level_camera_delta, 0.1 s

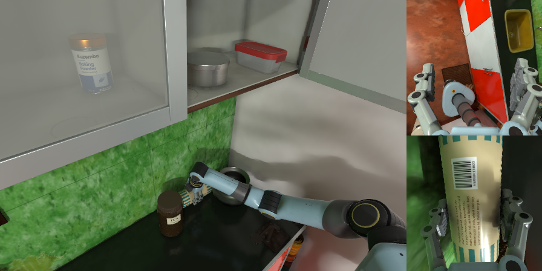R -28 894 773, -15 95 28, 62 31 -72, 73. L 121 315 -365, -59 81 5, -41 -36 84, 104. Camera 952, 2 57 82, 100 -3 0

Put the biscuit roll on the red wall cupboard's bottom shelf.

R500452503510502504490 L501500500500500500500
